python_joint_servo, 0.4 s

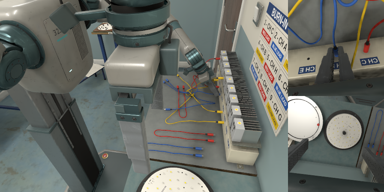R joints -22 132 31 121 -55 73 -135, 464 -330 474, 0 0 -100, 0 100 0, 128. L joints 67 52 -101 98 35 -48 72, 683 339 50, 54 0 -84, 1 100 0, 11. Torso joints 832. Base. Camera 521 -537 720, -23 75 -62, 97 21 -9
right.servo_j([-0.388, 2.310, 0.545, 2.111, -0.956, 1.271, -2.351])
right.gripper.move(0.128)
left.servo_j([1.166, 0.906, -1.757, 1.715, 0.614, -0.844, 1.249])
left.gripper.move(0.011)
torso.move(0.832)
base.move(0.000, 0.000, 0.000)

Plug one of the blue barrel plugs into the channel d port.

right.servo_j([-0.387, 2.309, 0.545, 2.112, -0.956, 1.271, -2.350])
left.servo_j([1.165, 0.906, -1.757, 1.717, 0.611, -0.846, 1.252])
left.gripper.move(0.022)
